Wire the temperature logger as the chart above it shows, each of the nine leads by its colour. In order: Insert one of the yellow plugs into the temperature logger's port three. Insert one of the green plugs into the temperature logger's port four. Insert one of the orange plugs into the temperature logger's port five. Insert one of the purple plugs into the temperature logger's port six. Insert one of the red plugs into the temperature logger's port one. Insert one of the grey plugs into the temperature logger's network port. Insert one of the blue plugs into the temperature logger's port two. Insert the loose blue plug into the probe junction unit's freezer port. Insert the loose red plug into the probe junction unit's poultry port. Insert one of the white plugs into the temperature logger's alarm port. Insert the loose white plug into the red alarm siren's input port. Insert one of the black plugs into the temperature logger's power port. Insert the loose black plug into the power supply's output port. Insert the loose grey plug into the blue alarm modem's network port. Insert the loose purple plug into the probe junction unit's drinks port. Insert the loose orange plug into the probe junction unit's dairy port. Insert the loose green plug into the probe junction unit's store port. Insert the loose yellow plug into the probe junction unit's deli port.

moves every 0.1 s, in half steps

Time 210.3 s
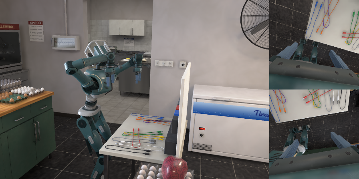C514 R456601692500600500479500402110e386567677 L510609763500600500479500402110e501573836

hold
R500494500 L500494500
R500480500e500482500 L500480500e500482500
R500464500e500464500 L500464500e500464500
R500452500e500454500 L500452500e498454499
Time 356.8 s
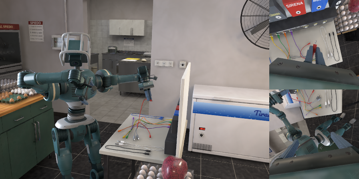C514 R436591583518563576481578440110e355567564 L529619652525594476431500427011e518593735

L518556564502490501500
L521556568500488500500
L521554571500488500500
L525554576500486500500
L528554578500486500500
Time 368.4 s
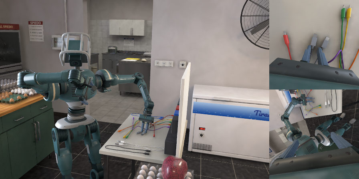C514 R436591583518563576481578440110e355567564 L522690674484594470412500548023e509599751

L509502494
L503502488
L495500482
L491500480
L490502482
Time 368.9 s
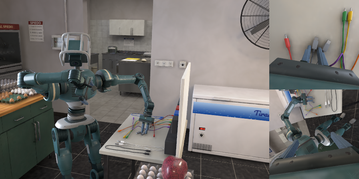C514 R436591583518563576481578440110e355567564 L522690670483594470412500548023e511600749

L493502488
L497502493
L499502497
hold
hold
L498502499500500500478
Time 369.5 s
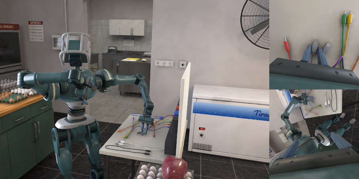C514 R436591583518563576481578440110e355567564 L521690669484594470412500548023e511600748

hold
hold
hold
hold
hold
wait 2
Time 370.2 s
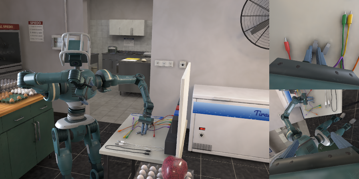C514 R436591583518563576481578440110e355567564 L521690669484594470412500548015e511600748

L491492485
L479486463
L466482428
L454480406499500502500
L452456405496498502500
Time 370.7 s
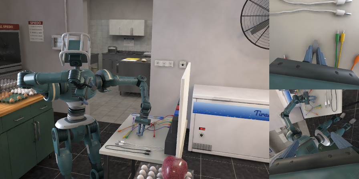C514 R436591583518563576481578440110e355567564 L513686653483594470412499548015e515603740

L460428417496496502500
L473396438494492501500e511480476
L486374455493488503500e504468493
L493366460496484502500
L493368455499482502500
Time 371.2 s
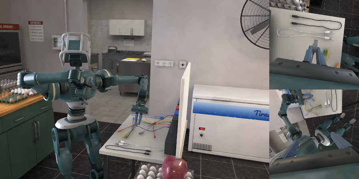C514 R436591584518563576481578440110e355567564 L507655638485592464408500538015e518598734

L493370452499482502500
L494368453500480500500
L499368461500478500500
L501368469500478500500e507454457
L503364476494476501500e502452468
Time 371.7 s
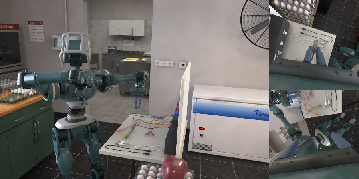C514 R436591583518563576481578440110e355567564 L506620628492592461402499519015e521589723

L506358480490476501500e498452473
L506358487482478503500e495458490
L508360491473478502500e492464505
L509356497464478501500e491472518
L510358499458480499500e490476520
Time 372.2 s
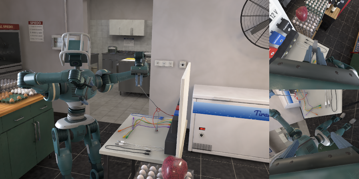C514 R436591583518563576481578440110e355567564 L508582626500580440400500499015e519578722

L509366501459482497500
L508384503463484498500
L505406503471488498500
L505426503476490497500
L505440503481492497500
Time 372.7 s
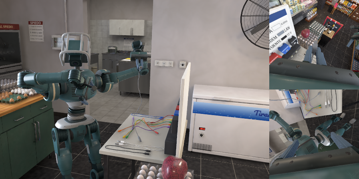C514 R436591583518563576481578440110e355567564 L510555627511560421401500487015e518574724

L503444502482492498500
L502448504483494496500e494486506
L502448504483494496500
L502450504485494497500
L501450503485496497500
